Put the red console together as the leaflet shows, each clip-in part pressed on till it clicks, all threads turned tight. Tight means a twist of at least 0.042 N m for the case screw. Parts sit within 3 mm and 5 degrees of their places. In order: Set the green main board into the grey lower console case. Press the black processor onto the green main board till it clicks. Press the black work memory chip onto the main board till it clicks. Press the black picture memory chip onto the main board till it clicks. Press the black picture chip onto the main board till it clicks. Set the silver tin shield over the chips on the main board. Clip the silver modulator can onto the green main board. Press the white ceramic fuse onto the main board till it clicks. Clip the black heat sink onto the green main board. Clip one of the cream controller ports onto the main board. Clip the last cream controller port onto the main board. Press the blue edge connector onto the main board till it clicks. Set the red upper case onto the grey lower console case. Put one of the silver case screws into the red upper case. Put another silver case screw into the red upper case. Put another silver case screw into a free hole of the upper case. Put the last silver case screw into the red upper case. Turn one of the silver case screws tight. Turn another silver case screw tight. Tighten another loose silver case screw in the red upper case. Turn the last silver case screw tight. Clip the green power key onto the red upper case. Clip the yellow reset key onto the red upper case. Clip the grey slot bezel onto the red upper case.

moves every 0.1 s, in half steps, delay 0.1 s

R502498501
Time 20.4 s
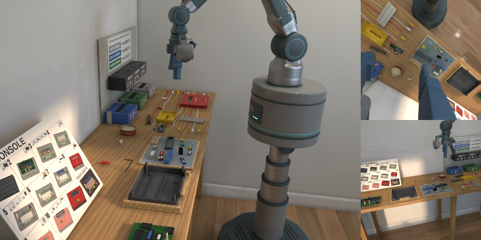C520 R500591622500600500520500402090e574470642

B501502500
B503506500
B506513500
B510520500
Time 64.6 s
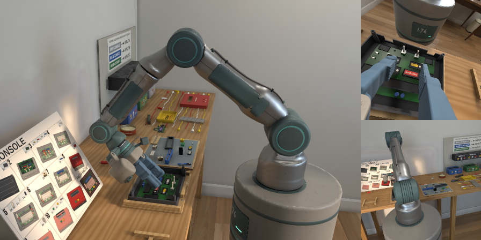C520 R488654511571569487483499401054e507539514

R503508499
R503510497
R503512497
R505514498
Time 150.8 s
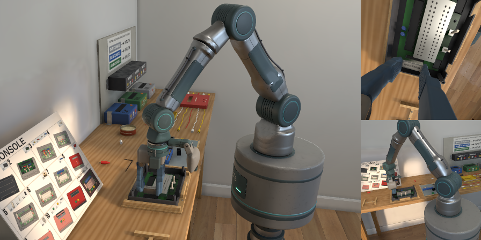C520 R486655498500600501599500484042e543522534

hold
R502496505
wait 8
R502506501497500501500
R502514501496498500500
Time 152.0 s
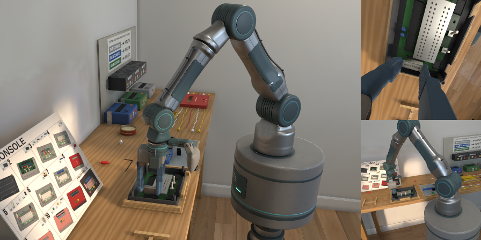C520 R486655498500600500599500484042e543522534

R502514501
R500506500
R501504503
R501504503
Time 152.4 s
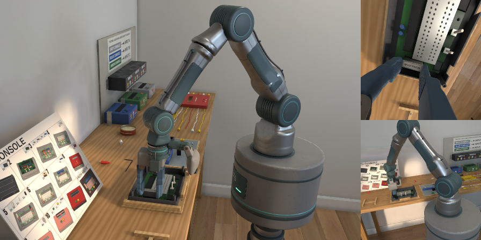C520 R486658498500600499599500484042e541523534

R501506503
R502510501
R502516501
R502522501
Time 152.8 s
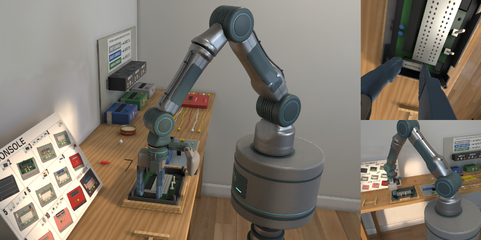C520 R486659498499600499599501484042e541523533

hold
R501520503
hold
hold
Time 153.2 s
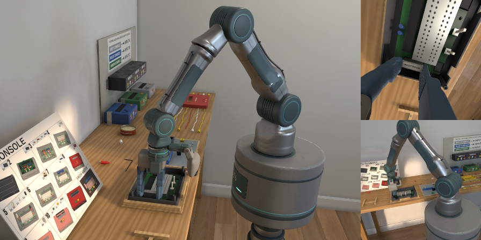C520 R486659498499600499599501484042e541524533

hold
R502508501
R502500501499500497510
R502498501498500499504
R504498502498500499500
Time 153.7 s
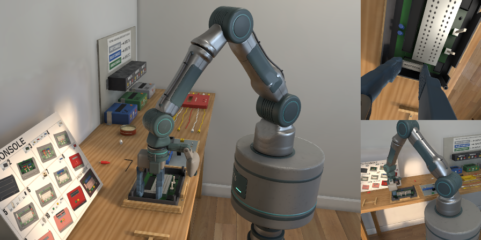C520 R486659498500600499599500484043e541524533

hold
R504494502
R504486502
R503476503
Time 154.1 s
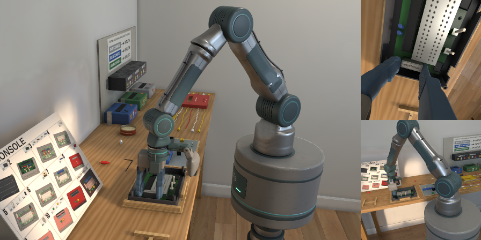C520 R487659498500600498599500484047e541523534

R504462511500504500500
R508450526500508500483
R517454554500520500500
R527466581500530500500
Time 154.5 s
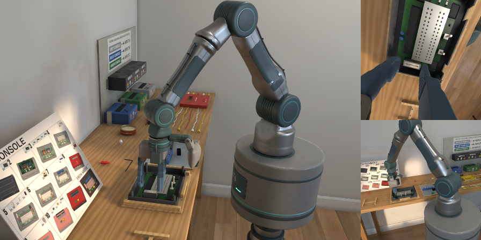C520 R488650504500600498597500477041e546517539

R532482597500534500500
R533492599501536498500
R533498599501538498500
R533498599503538499500
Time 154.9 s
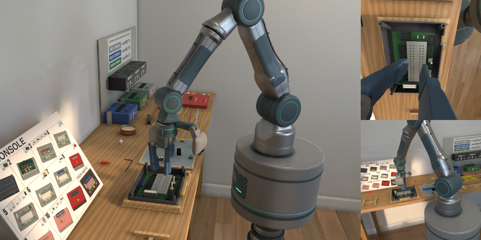C520 R494648524500600498588499453030e552511550

R533498599502536501500
R533498599502536501500
R533498601501538498500
R533498601501538498500
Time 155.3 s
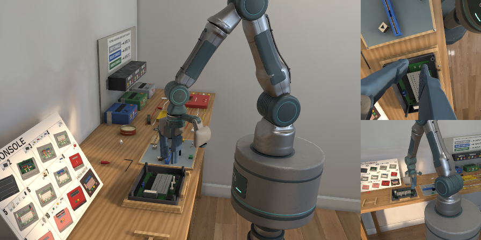C520 R500648545500600498572499431030e557507560

R533500599503538499500
R533500599503536499500
R532498598503536499500
R533498599503538499500
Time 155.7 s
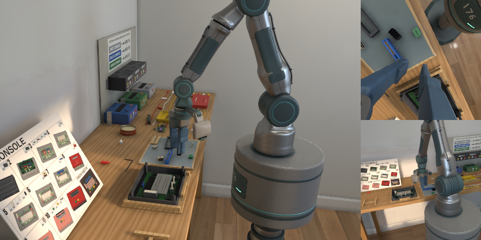C520 R507648566500600498551498414030e562505568

R533498599503538499500
R533498599503538499500
R532500598504536500500
R532500598504536500500
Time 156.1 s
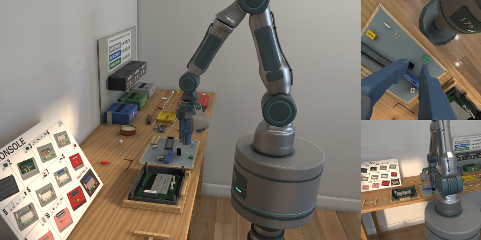C520 R513648587500600498525499403030e565504576

R532502598503536499500
R531506596503536499500
R525516580503530499500
R519526559503524499500
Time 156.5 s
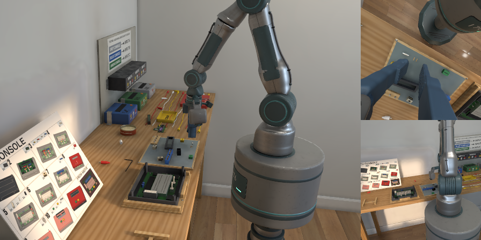C520 R519650607499600498501498400030e565505585

R512534536503514499500
R507536519503506499500
R504522506
hold
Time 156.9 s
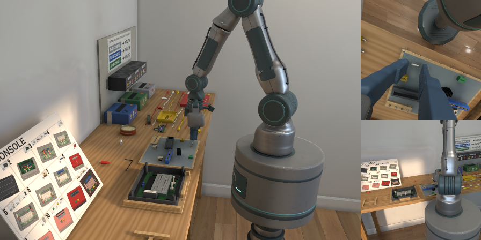C520 R520657612500600499494499400030e560508590

R503498499502500501500
hold
hold
R501498498
hold
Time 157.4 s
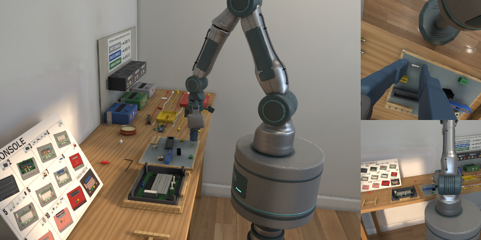C520 R520657612500600500494500400030e560508590

hold
hold
R500512500500500500496
R497526503
R497526503
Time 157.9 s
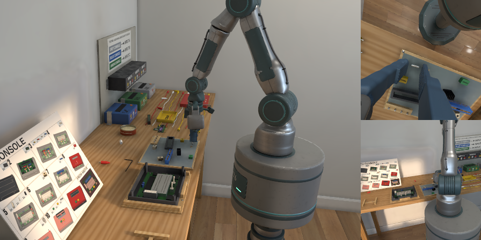C520 R520660612500600500494500400026e557510592

R500514500
R502504496
R503500499
R502498505
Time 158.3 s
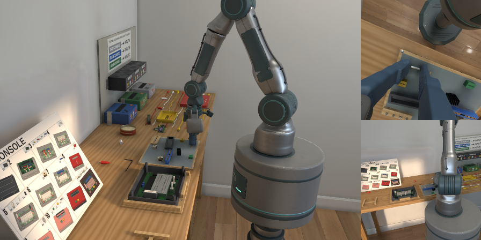C520 R519662612500600500494500400026e555511593

R503498512
R502498514
R503498512
hold
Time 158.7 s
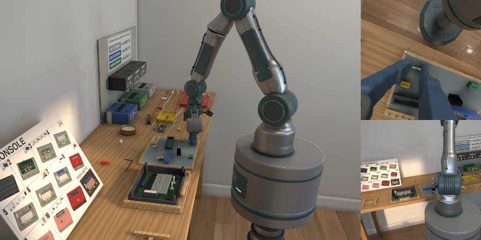C520 R520662615500600500494500400026e555512594

hold
hold
hold
R501494498
R502490496500500500504
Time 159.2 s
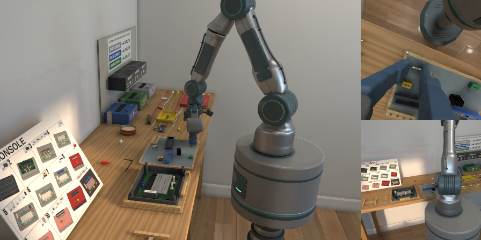C520 R520662615500600500494500400026e555511594

R502480496
R502474496
R503480499
hold
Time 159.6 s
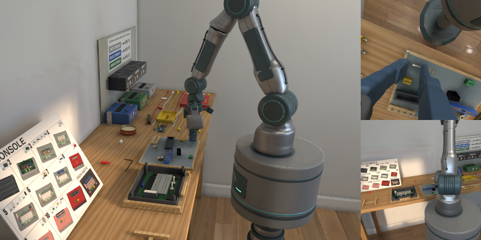C520 R520658615500600500494500400030e558509592

hold
hold
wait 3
R502498496
R503498495
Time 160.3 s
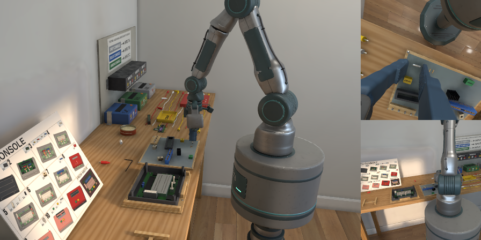C520 R520658615500600500494500400030e558509592

hold
hold
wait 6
R501486498
R503478499
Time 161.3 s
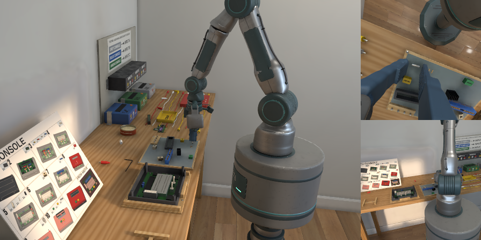C520 R520658615500600500494500400030e559509592

R503486499502502501500
R503502499
R501506498500500500500
hold
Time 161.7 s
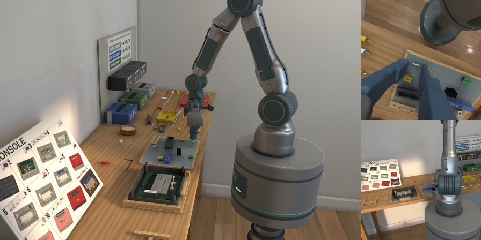C520 R520657615500600500493500400030e559509591

hold
hold
hold
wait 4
R500516500500500500496
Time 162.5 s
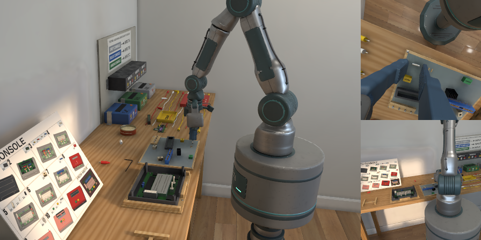C520 R520657615500600500493500400030e559509591

R499532502
R500530500
R501516498
R503504497
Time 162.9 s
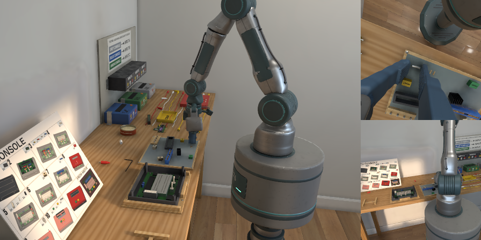C520 R519662615500600500493500400026e554512594

R502500501
R502498505
R504498511
R504498515
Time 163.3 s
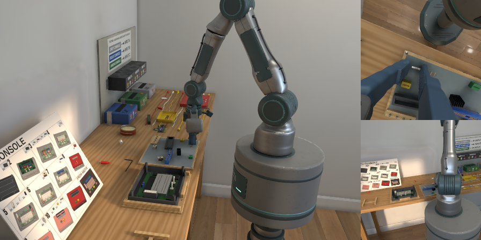C520 R519663616500600500493500400026e554512595

R503498512
R502498505
hold
R503498499
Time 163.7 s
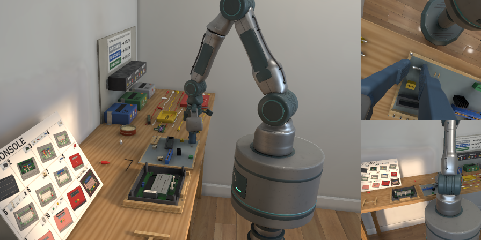C520 R519663618500600500493500400026e554512596

hold
R503494499
R502490496500500500504
R502482496
R502474496
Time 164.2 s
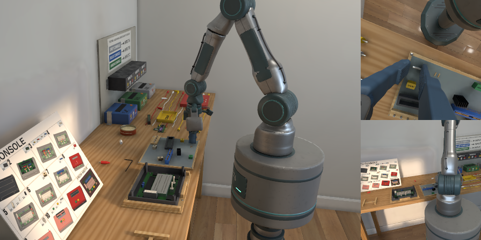C520 R519662618500600500493500400026e556511595

R502480496
hold
R503498499
hold
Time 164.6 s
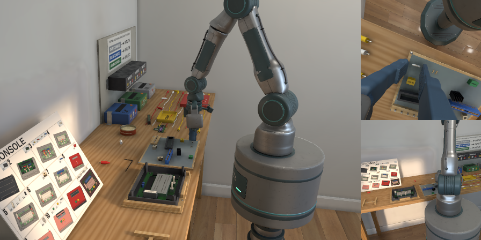C520 R519659617500600500493500400030e557510594

hold
hold
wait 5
R500492500500510500500
R502486501500520500500
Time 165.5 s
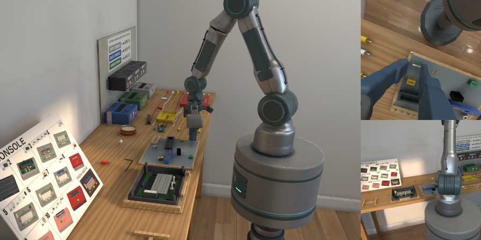C520 R520659618500600500493500400030e558510594

R502484501502528501500
R502488501502534501500
R502492501500538500500
R502492501499540502500
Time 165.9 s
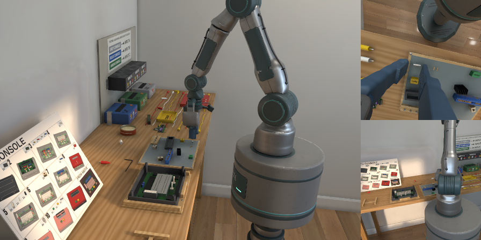C520 R519657618500600500471500404030e560509593

R504492502499540502500
R504494502500538500500
R502496501500538500500
R500496500500538500500
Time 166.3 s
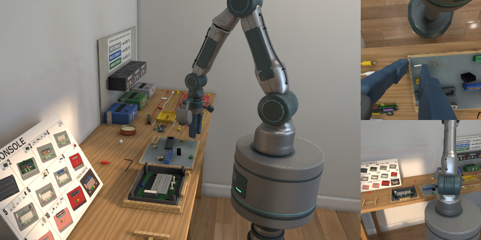C520 R520656619500600500445500417030e560509593

R502494501500538500500
R504494502500538500500
R504496502502540501500
R502496501502540501500
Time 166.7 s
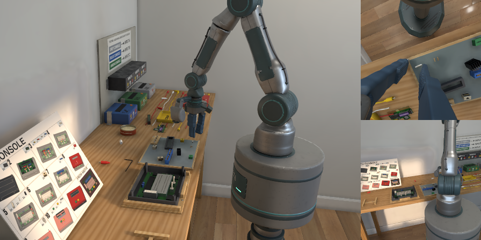C520 R520655619500600500423500436030e561508592

R502496501500538500500
R501496503500538500500
R501496503500538500500
R502496501500538500500
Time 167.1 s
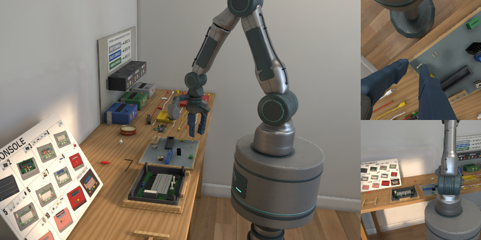C520 R520655620500600500408500461030e561508593

R503496499500538500500
R503496499502538501500
R504496502502538501500
R504498502500538500500
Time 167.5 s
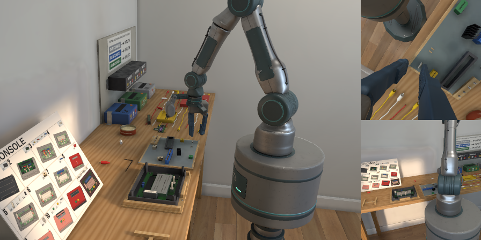C520 R520654620500600500401500488030e561508592

R502498501500538500500
R502498501500538500500
R502496501500538500500
R504496502500538500500
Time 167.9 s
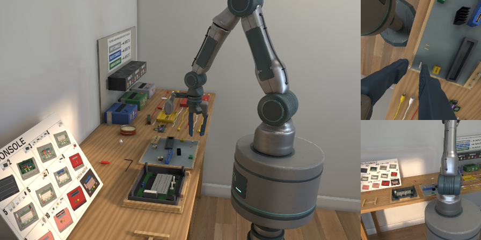C520 R520654621501600500401501517030e561508593

R504498502502540501500
R502498501502540501500
R502498501500538500500
R502496501500538500500
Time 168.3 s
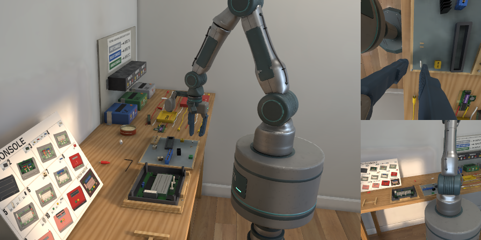C520 R520654621500600500410500544030e561509593

R504498502500538500500
R504498502502538501500
R502498501502538501500
R502496501500538500500
